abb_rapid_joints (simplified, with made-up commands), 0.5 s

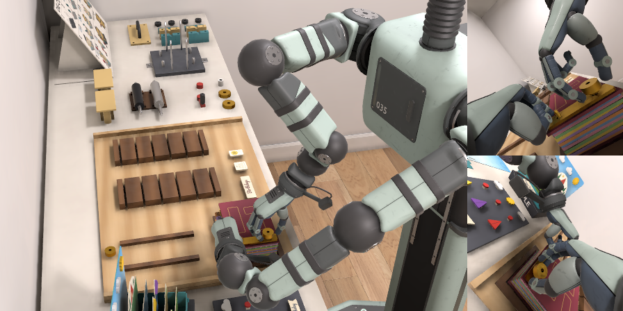R joints 101 -10 45 127 78 40 61, 364 -73 86, 0 0 -100, 99 -17 0, 31, tips 12 18 104, 20 60 105, 5 61 105, -9 35 51. L joints 65 -5 28 28 -63 -47 -51, 435 -113 72, -34 -50 -80, 7 83 -55, 0, tips 18 -37 68, 14 -42 105, 5 -36 63, -8 -34 56. Torso joints 815. Base. Camera 905 812 1087, -36 -71 -60, -89 45 1
T_ROB_R: MoveAbsJ [101.1,-9.6,44.7,126.8,77.6,39.6,61.0], v10, fine, tool0;
T_ROB_R: g_MoveTo 30.9;
T_ROB_R: Set_thumb [12.0,17.5,104.2];
T_ROB_R: Set_index [20.1,60.5,104.9];
T_ROB_R: Set_middle [5.1,61.5,105.4];
T_ROB_R: Set_ring [-8.5,34.8,51.2];
T_ROB_L: MoveAbsJ [65.3,-5.0,28.0,28.3,-63.3,-46.9,-50.6], v10, fine, tool0;
T_ROB_L: g_MoveTo 0.0;
T_ROB_L: Set_thumb [17.8,-36.9,67.8];
T_ROB_L: Set_index [14.2,-41.7,105.1];
T_ROB_L: Set_middle [5.3,-36.3,62.8];
T_ROB_L: Set_ring [-8.2,-33.9,56.1];
Set_torso [814.6];
Set_base [0.0,0.0,0.0];

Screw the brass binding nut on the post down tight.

T_ROB_R: MoveAbsJ [108.4,7.7,31.6,132.4,27.8,54.3,-10.2], v150, fine, tool0;
T_ROB_R: g_MoveTo 31.5;
T_ROB_R: Set_thumb [12.8,17.5,104.3];
T_ROB_R: Set_index [20.2,60.6,104.8];
T_ROB_R: Set_middle [5.1,61.3,105.4];
T_ROB_R: Set_ring [-8.5,33.8,55.2];
T_ROB_L: MoveAbsJ [65.3,-5.0,27.8,28.3,-63.3,-46.8,-50.4], v10, fine, tool0;
T_ROB_L: Set_thumb [18.6,-37.0,68.2];
T_ROB_L: Set_index [15.2,-35.6,103.0];
T_ROB_L: Set_middle [5.4,-36.1,63.2];
T_ROB_L: Set_ring [-8.0,-34.1,55.6];
Set_torso [813.6];
Set_base [0.0,0.1,0.0];
